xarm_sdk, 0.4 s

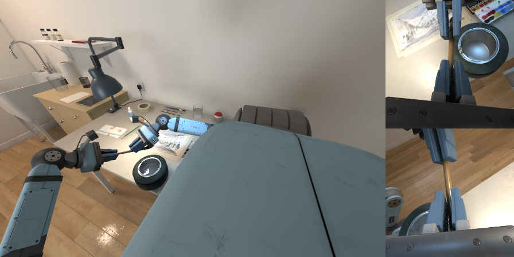R 495 -335 923, 44 80 -40, 88 -47 1, 9. L 533 -263 938, -31 -77 -56, -79 54 -29, 7. Camera 101 -79 1355, 30 -71 -63, -92 -39 0
right.set_servo_cartesian([495.0, -335.4, 923.4, 177.9, -66.3, 63.7])
right.set_gripper_position(84)
left.set_servo_cartesian([533.5, -262.8, 937.6, -152.9, -50.8, -145.7])
left.set_gripper_position(61)

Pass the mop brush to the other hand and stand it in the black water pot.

right.set_servo_cartesian([495.1, -335.5, 923.5, 178.0, -66.3, 63.6])
right.set_gripper_position(410)
left.set_servo_cartesian([533.1, -262.8, 937.7, -153.0, -50.8, -145.7])
left.set_gripper_position(0)
